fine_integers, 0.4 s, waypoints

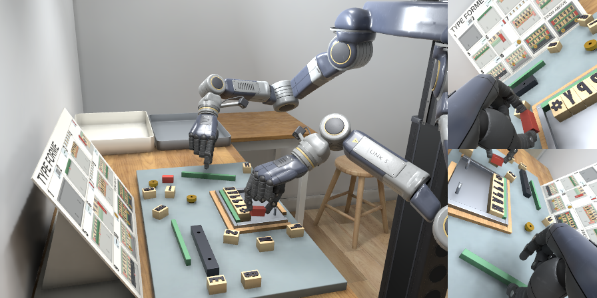R 506 -206 73, 5 12 -99, 38 91 13, 23, tips 15 20 124, 15 74 126, 7 43 74, -10 40 66, -22 39 59. L 458 99 81, 26 1 -97, -97 -1 -26, 15, tips 15 -26 124, 15 -68 125, 7 -44 64, -10 -41 57, -22 -41 52. Base. Camera 756 858 518, -25 -90 -35, -97 26 3
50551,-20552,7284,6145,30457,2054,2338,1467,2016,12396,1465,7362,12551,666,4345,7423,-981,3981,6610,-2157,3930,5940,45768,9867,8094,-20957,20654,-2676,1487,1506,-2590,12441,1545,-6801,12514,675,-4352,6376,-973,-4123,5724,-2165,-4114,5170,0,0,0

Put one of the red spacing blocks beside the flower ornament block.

50533,-20544,7309,6144,30455,2069,2321,1483,2056,12395,1445,7337,12547,662,4361,7405,-983,3989,6586,-2140,3918,5962,47114,7729,7763,-20614,20673,-2998,50,1610,-3891,12137,1727,-5554,12221,675,-4430,6251,-1069,-4270,5583,-2122,-4097,5169,-5,8,0
